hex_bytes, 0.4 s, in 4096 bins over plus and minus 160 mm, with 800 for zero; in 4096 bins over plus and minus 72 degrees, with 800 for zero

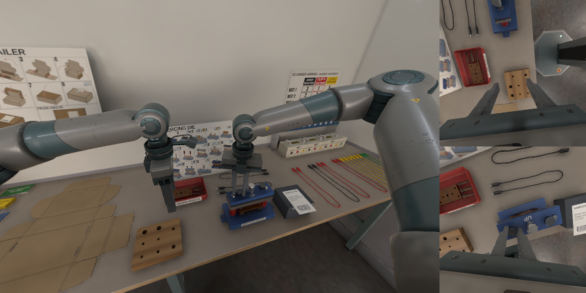R 74 429 399, 0 100 0, 99 0 -17, 25. L -155 379 327, 0 100 0, 29 0 -96, 76. Base. Camera 1377, 0 50 86, 100 0 0

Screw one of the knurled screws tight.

8008008007FE7FDD21FF1800800800800800800670800800800
